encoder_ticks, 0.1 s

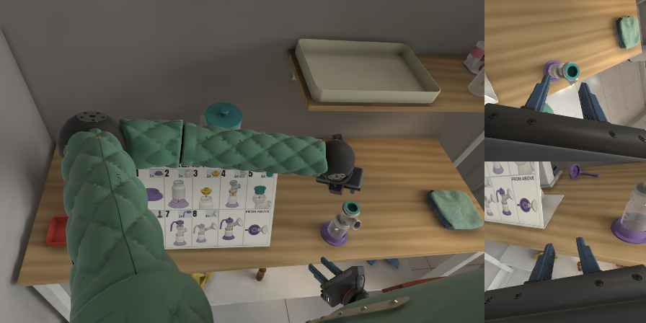R joints -38 41 -30 127 -59 -39 -100, 356 -225 84, 89 10 -44, 13 -99 4, 36. L joints 72 9 -102 114 51 -58 -108, 480 -304 283, 9 -51 -85, -69 -65 32, 46. Torso joints 909. Base. Camera 117 240 1014, 55 -33 -77, -37 -92 12
1619,2512,1704,3496,1374,1607,905,36,2866,2146,891,3347,2623,1393,814,46,909,0,0,2048

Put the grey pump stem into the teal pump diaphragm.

1704,2497,1631,3494,1472,1581,790,36,2822,2205,967,3365,2669,1367,988,46,909,0,0,2048
